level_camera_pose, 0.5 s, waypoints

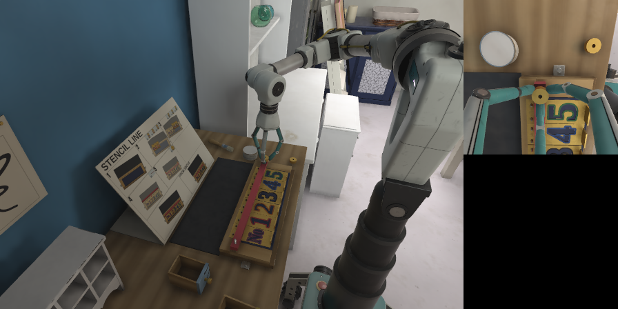R 116 660 848, 0 100 0, 68 0 -73, 21, tips 0 -17 199, 14 8 199, -15 8 198. Base. Camera 716, -1 60 80, 100 2 0
R529665462500600500568500427021t500500500i500500500m500500500 B500500500

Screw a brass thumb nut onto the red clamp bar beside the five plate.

R529665462500600500451500413006t500510497i489492496m510491496
